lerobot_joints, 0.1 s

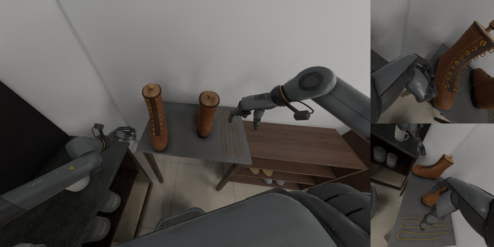R joints -38 74 42 122 -73 69 141, 371 -323 265, 1 0 -100, 68 73 1, 56, tips 17 -5 124, 28 91 124, 6 44 75, -13 40 67. L joints 24 73 -55 122 40 -21 116, 535 119 126, 3 -88 -47, -90 -23 38, 3, tips 17 -33 107, 25 -60 109, 6 -44 75, -13 -40 67. Torso joints 635. Base. Camera 124 -20 631, 62 -17 -76, -27 -96 0
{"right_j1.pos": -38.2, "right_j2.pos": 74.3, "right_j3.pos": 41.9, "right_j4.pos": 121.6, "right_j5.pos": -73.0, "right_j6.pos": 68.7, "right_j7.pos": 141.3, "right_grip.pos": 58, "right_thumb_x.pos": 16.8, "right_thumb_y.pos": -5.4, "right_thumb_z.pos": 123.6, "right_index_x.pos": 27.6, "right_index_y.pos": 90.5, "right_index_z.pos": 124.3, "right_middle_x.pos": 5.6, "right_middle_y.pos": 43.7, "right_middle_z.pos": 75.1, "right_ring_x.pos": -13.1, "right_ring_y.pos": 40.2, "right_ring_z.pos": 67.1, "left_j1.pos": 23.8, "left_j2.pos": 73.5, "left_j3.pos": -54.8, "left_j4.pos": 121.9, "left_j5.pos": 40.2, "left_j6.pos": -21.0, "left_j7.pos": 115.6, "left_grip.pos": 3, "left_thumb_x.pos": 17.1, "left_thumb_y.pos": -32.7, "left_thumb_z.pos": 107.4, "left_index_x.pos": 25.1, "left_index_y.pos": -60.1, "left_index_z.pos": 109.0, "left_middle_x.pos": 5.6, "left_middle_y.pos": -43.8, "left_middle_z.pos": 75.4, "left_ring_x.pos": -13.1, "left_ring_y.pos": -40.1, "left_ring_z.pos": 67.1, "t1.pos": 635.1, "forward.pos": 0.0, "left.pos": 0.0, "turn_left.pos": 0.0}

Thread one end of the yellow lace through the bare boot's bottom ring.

{"right_j1.pos": -37.5, "right_j2.pos": 74.3, "right_j3.pos": 32.6, "right_j4.pos": 120.1, "right_j5.pos": -76.5, "right_j6.pos": 61.6, "right_j7.pos": 138.1, "right_grip.pos": 46, "right_thumb_x.pos": 16.9, "right_thumb_y.pos": 2.6, "right_thumb_z.pos": 123.1, "right_index_x.pos": 26.6, "right_index_y.pos": 79.9, "right_index_z.pos": 112.0, "right_middle_x.pos": 5.6, "right_middle_y.pos": 43.3, "right_middle_z.pos": 75.7, "right_ring_x.pos": -13.0, "right_ring_y.pos": 40.4, "right_ring_z.pos": 67.2, "left_j1.pos": 23.9, "left_j2.pos": 73.5, "left_j3.pos": -54.8, "left_j4.pos": 121.8, "left_j5.pos": 40.3, "left_j6.pos": -20.9, "left_j7.pos": 115.5, "left_grip.pos": 3, "left_thumb_x.pos": 17.0, "left_thumb_y.pos": -32.4, "left_thumb_z.pos": 107.5, "left_index_x.pos": 24.9, "left_index_y.pos": -60.5, "left_index_z.pos": 109.3, "left_middle_x.pos": 5.6, "left_middle_y.pos": -43.9, "left_middle_z.pos": 75.7, "left_ring_x.pos": -13.1, "left_ring_y.pos": -40.1, "left_ring_z.pos": 67.4, "t1.pos": 635.1, "forward.pos": 0.0, "left.pos": 0.0, "turn_left.pos": 0.0}
